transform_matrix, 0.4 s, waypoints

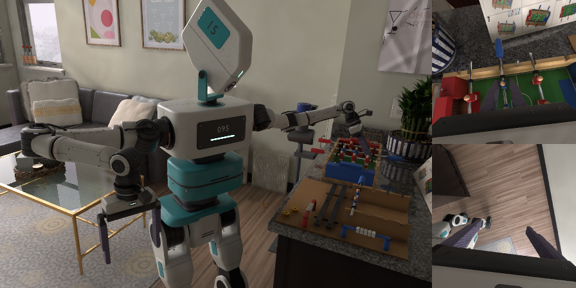R 287 -389 78, 0 0 -100, 0 -100 0, 128. L 201 851 75, 46 25 -85, 47 -88 0, 28. Base. Camera 1029 -631 655, -78 53 -34, 56 83 2
right matrix: 1.000 0.000 0.000 0.287 0.000 -1.000 0.000 -0.389 0.000 0.000 -1.000 0.078; gripper: 0.128
left matrix: 0.751 0.475 0.460 0.201 0.402 -0.880 0.251 0.851 0.524 -0.004 -0.852 0.075; gripper: 0.028
base: 0.000 0.000 0.000

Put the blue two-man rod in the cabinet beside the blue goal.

right matrix: 1.000 0.000 0.000 0.287 0.000 -1.000 0.000 -0.390 0.000 0.000 -1.000 0.078
left matrix: 0.745 0.477 0.466 0.195 0.406 -0.879 0.250 0.843 0.529 0.003 -0.849 0.125
base: 0.000 0.000 -0.001
